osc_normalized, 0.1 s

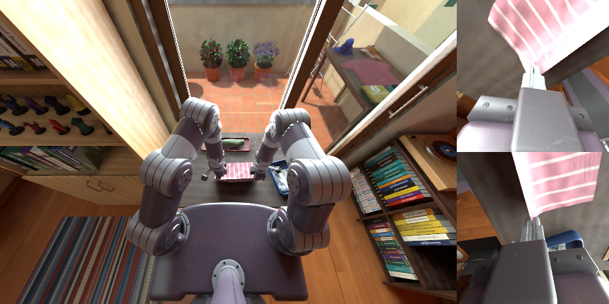R 350 -157 94, -1 0 -100, 100 0 -1, 3. L 356 54 109, 1 0 -100, -78 -63 0, 2. Base. Head 0 57. Camera 12 -1 894, 54 0 -84, 0 -100 0

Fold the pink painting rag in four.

[0.038, 0.006, -0.003, 0.000, 0.000, 0.000, 0.93, 0.039, 0.008, 0.005, 0.000, 0.003, 0.045, 0.94, 0.000, 0.000, 0.000, 0.000, 0.000]
